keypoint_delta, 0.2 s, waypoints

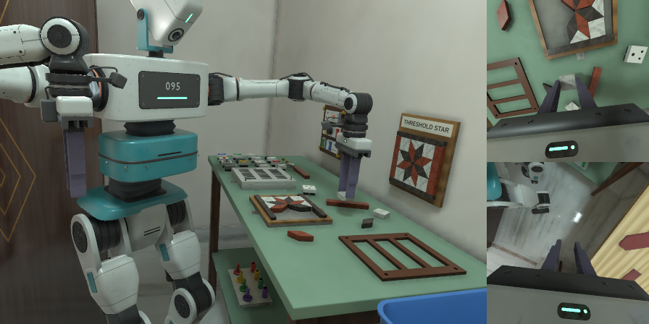R -296 212 580, 0 100 0, 56 0 -83, 33. L 328 309 942, 1 100 0, -16 0 99, 38. Base. Camera 392, 1 25 97, 100 -6 0

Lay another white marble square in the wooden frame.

R500500499499500501499500501 L461500489505500465491500539 B500500500
